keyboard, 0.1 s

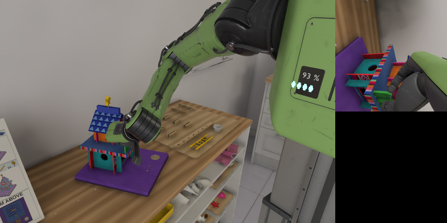R -122 409 682, 16 71 68, -96 -5 28, 7, tips 15 31 124, 16 62 125, 7 44 74, -10 40 66. Base. Camera 1439, 1 39 92, 100 -3 0

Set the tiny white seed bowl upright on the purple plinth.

> r10
